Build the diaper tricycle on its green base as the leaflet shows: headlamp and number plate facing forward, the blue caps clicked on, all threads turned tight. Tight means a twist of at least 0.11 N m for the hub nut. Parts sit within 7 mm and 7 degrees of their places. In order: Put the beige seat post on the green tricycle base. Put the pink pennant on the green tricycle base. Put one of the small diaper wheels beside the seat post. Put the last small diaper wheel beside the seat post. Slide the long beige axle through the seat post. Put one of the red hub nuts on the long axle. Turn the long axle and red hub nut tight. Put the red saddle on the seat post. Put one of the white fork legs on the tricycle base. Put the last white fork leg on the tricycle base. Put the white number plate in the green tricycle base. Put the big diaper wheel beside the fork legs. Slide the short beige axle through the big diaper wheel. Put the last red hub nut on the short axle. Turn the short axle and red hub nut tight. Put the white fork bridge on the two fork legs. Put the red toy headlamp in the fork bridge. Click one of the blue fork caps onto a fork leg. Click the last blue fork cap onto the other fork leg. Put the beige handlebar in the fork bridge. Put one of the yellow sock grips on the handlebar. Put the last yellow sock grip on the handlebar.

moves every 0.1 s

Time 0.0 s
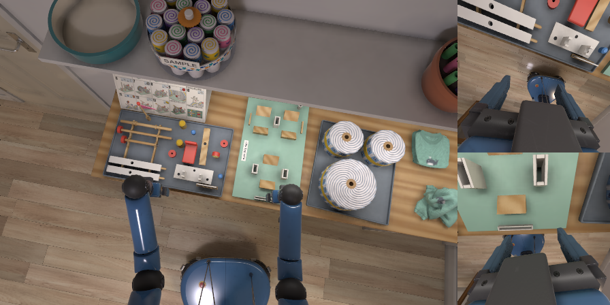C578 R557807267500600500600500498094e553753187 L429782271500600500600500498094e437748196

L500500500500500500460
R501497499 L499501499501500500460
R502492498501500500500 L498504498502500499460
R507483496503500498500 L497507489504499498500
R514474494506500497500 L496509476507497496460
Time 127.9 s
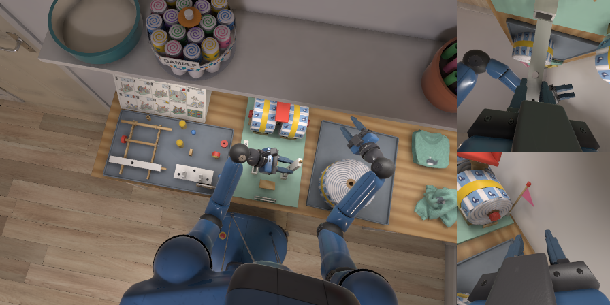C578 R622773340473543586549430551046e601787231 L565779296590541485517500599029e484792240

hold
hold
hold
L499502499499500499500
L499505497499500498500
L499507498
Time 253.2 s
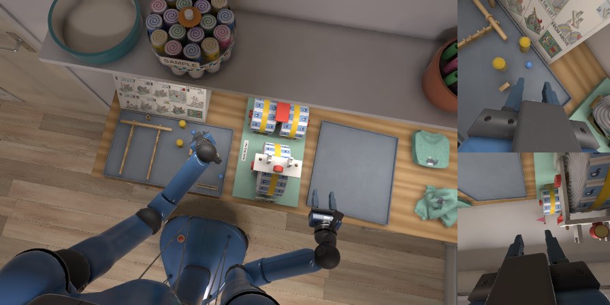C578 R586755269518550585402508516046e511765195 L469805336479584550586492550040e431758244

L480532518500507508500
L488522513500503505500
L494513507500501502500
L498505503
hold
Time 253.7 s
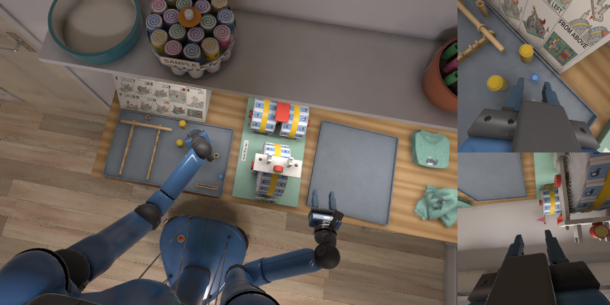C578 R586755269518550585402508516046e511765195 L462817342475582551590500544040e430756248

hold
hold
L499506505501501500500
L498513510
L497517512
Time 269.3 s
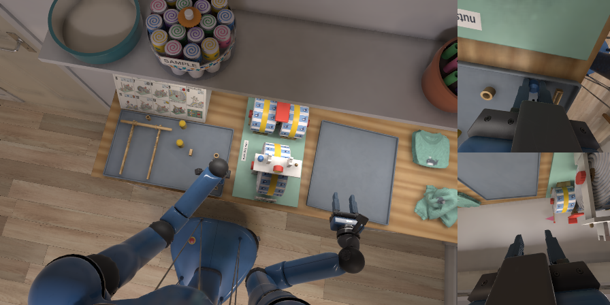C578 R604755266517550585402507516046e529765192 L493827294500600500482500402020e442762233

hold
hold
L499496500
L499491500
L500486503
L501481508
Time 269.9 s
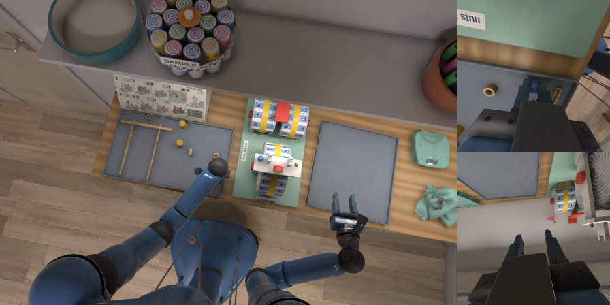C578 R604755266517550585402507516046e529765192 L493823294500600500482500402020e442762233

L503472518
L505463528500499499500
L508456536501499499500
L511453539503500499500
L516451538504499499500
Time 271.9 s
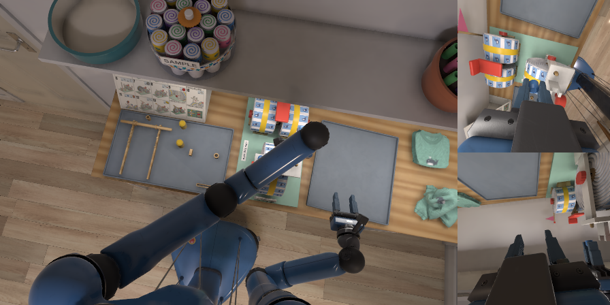C578 R604755266518550585402507516046e529765192 L565746308503600509486509401020e497704260

L508508471492502503500
L499516473495501502500
L495520479497501501500
L495518488
L497511495
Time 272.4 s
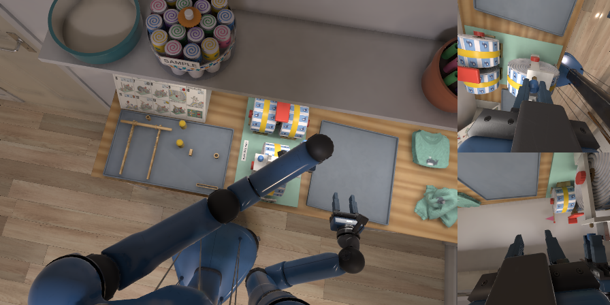C578 R604755266517550585402507516046e529765192 L566753295500600500483500401020e498709256

L499505499
hold
L500500500
hold
hold
L499502500
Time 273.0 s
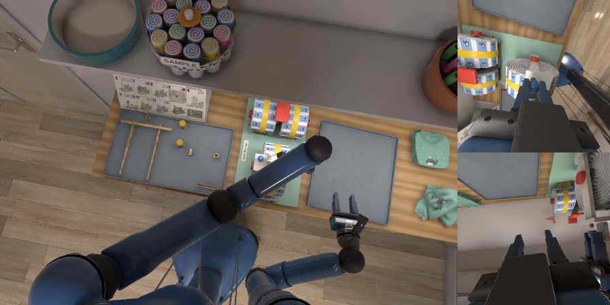C578 R604755266517550585402507516046e529765192 L565755295500600500483500401020e498710255

L498504500
L499505500
L500506500
L500507500
L499507499
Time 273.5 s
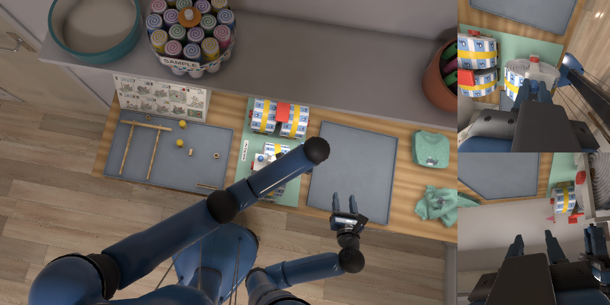C578 R604755266517550585402507516046e529765192 L565758295500600500483500401020e497711255

L499506499
L500504500
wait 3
L500500500500500500510
L500500500500500500508
hold
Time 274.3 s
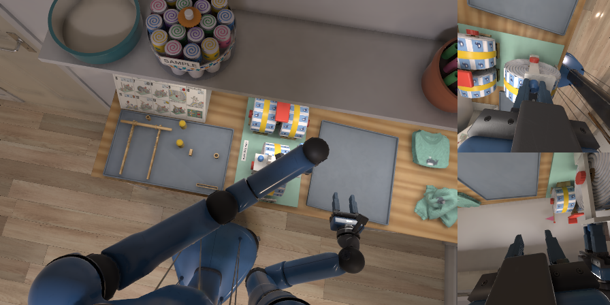C578 R604755266517550585402507516046e529765192 L565760295500600500483500401020e497712255

hold
hold
hold
L500497500
L500492499
L500488499
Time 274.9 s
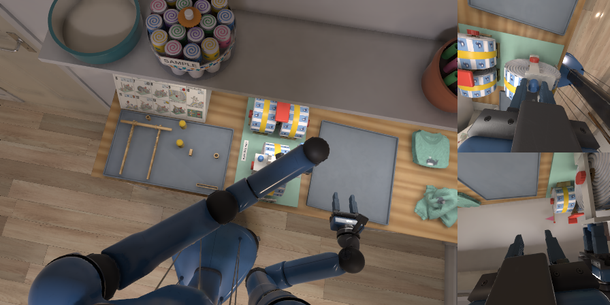C578 R604755266517550585402507516046e529765192 L565758295500600500483500401028e497711255

L499488500
L500490500
L500495500
hold
L499500500500500500472
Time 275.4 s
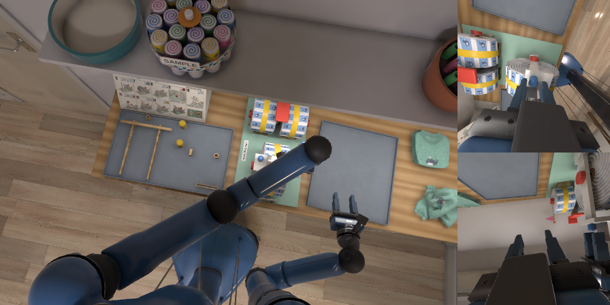C578 R604755266517550585402507516046e529765192 L565754295500600500483500401028e497710255

hold
L500500500
hold
hold
hold
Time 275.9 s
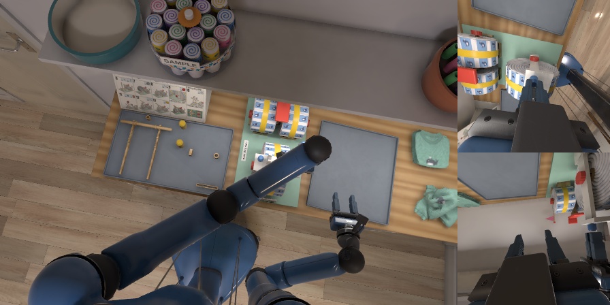C578 R604755266517550585402507516046e529765192 L565755295500600500483500401003e497710255

hold
hold
hold
L499502500
L500505500
L500506500
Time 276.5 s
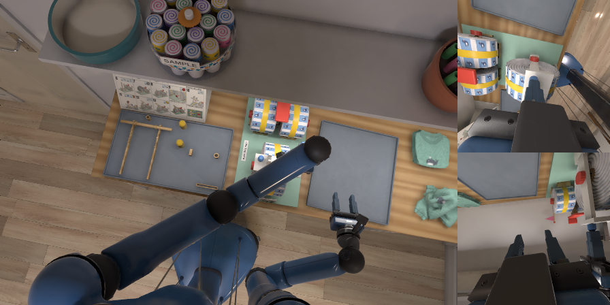C578 R604755266518550585402507516046e529765192 L565755295500600500483500401000e497711255

L500508499
L499510500
L499512500
hold
L500512500
hold
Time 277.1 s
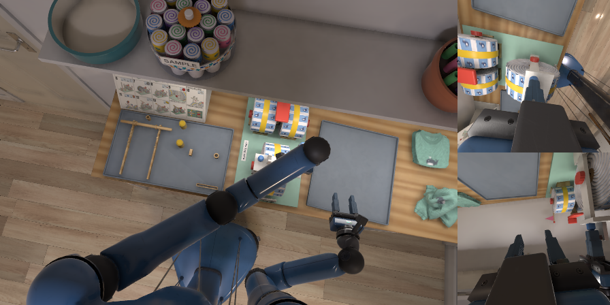C578 R604755266518550585402508516046e529765192 L565756295501600501483501401000e497710255

hold
hold
L500502501
L500493502500500500500
L502482502
L501475503501500500500
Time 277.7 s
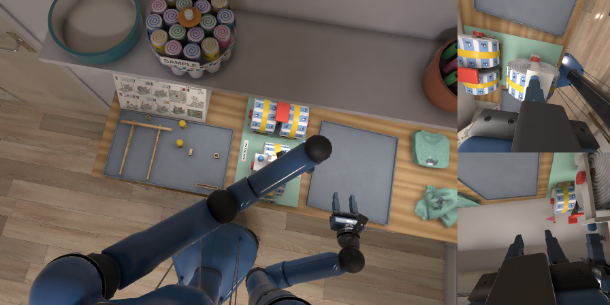C578 R604756267517550585402507516046e529765192 L566752296501600501483501401000e498710255

L501474509503499500500
L500479520506497501530
L490492535511495502500
L478506548516493503500
L466518551517493504500
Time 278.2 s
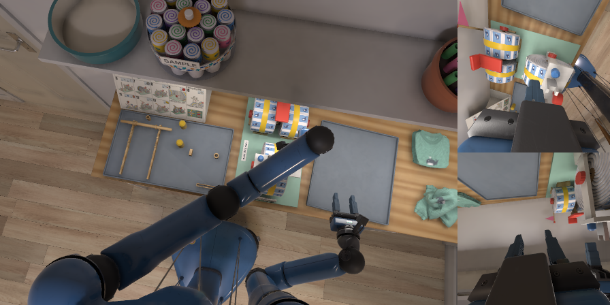C578 R604755266517550585402507516046e529765192 L561746310497599517490516402000e497706259

L458522547517494505500
L453524541515495505500
L450524536514495505500
L447524532512495505500
L447524528511496505500
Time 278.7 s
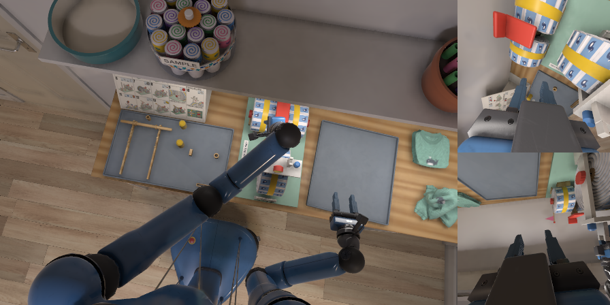C578 R604755266517550585402507516046e529765192 L536759332485590541497541409030e484726260

L445525526509496506500
L444526523508496506500
L443526520507496506500
L442525516505496506500
L441525513504497506500
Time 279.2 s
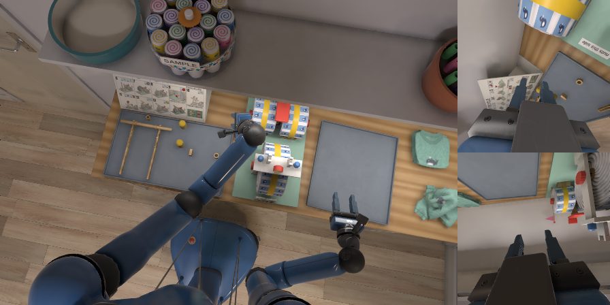C578 R604755267517550585402507516046e529765192 L505773344473581551498553415030e467742257

L441525511503497507500
L441525508502497507500
L441525506501498507500
L440526504500498508500
L440525502499498508500
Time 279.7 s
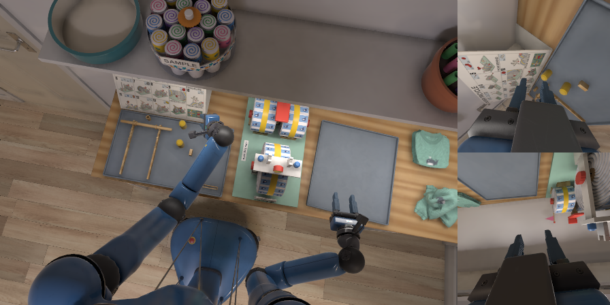C578 R604755266517550585402507516046e529765192 L472787348460575552495555417030e451753252

L440525500498498508500
L440525498497498508500
L440526497496499508500
L440526498496500508500
L441526499496500509500
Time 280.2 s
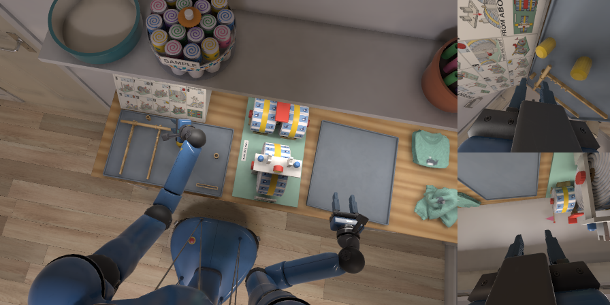C578 R604755266517550585402507516046e529765192 L442799348449572547490549414030e439758246

L443526500496500509500
L449525504497500507500
L457524507498500505500
L471519508
L483513507500500501500
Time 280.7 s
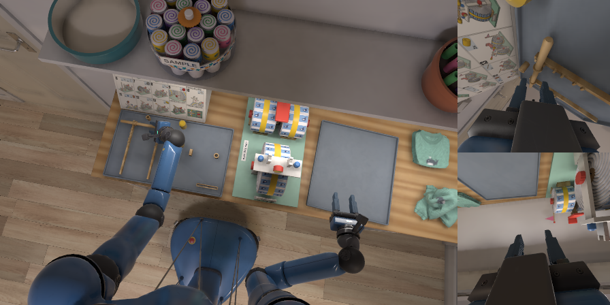C578 R604755266517550585402507516046e529765192 L413814350440568543484542411030e432758248

L493506504
L498502501
L500500500
hold
hold
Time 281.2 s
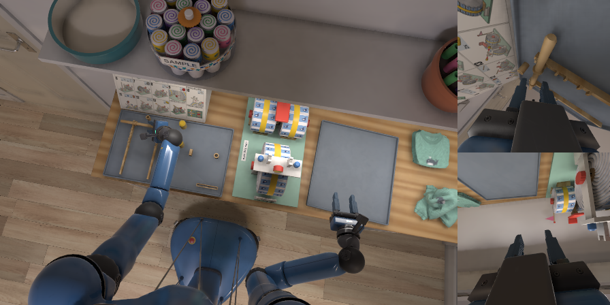C578 R604755266517550585402507516046e529765192 L411816351440567543484542411030e432758249

hold
L495504502500500501500
L489509504
L486513507
L487513508
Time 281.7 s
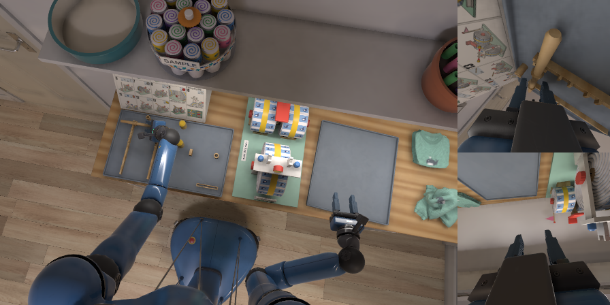C578 R604755266517550585402507516046e529765192 L407820353439567543483542411030e431756252

L491509506
L496505503500500500470
L498501501
hold
hold
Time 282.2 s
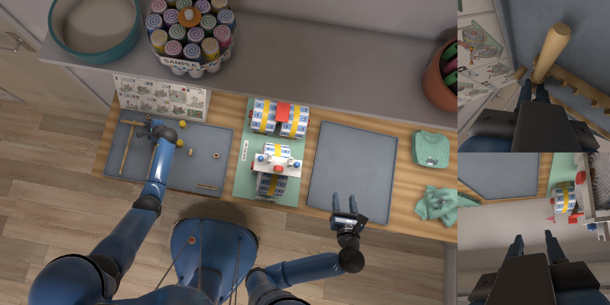C578 R604755266517550585402507516046e529765192 L405822354439567543483542411013e431755255

L500500500
hold
L500499500
L500496500
L500492500
L501487499
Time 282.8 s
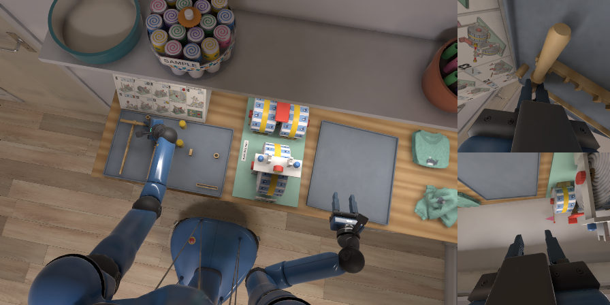C578 R604755267518550585402507516046e529765192 L405820354439567543483542411012e430755254

L503481499502499498500
L513474498507495493500
L525469496512490487500
L537467497516485481500
L545469499518482476500
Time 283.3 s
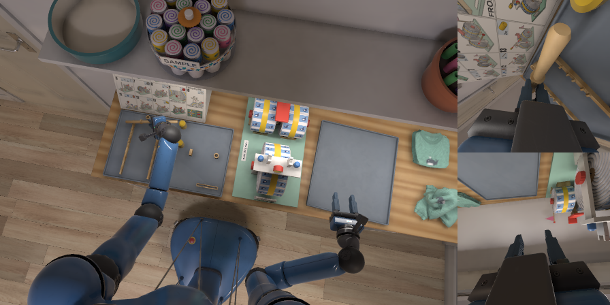C578 R604755266518550585402507516046e529765192 L415807353446570546505558418012e432758248

L550470501518481474500
L552471502517481472500
L553472502515481471500
L554472502514481470500
L556472501511481470500
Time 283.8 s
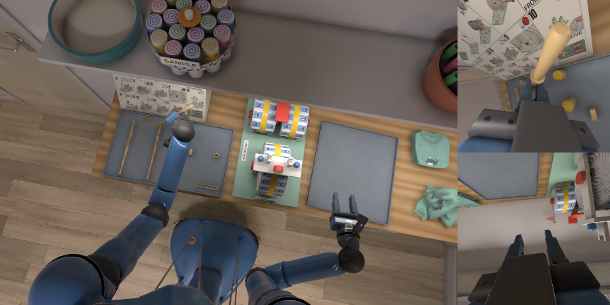C578 R604755267518550585402507516046e529765192 L446789354470578554567558454012e437758248

L558471498509481469500
L558471496506481469500
L558471494504481469500
L557471491501480469500
L557471488499481469500
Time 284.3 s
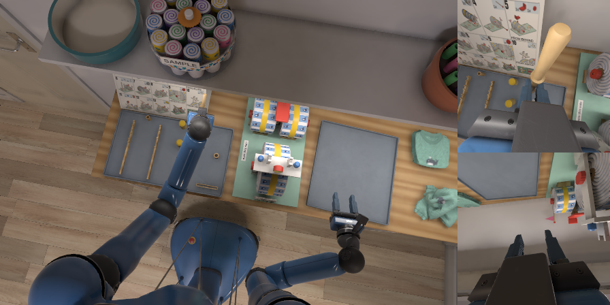C578 R604755266518550585402507516046e529765192 L478773351497584555599510490012e445754252

L556470485497481469500
L555471482494481470500
L554471479492482471500
L553471476490482472500
L552471473487482472500
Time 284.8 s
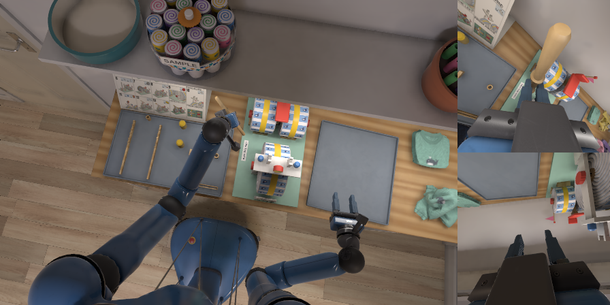C578 R604755266518550585402507516046e529765192 L508758339526584547587459527012e453750255

L550471469485482473500
L548472466484482474500
L546473463482483475500
L544474459480484476500
L542476456478484477500
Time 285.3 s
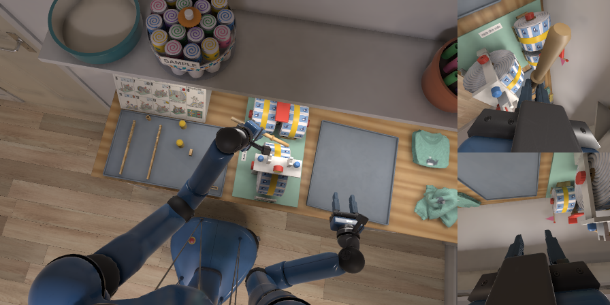C578 R604755266518550585402507516046e529765192 L534743319552579532546442567012e461747255

L539481453475485478500
L535487452474487479500
L526498460478490484500
L517508472484493490500
L509512485491497495500
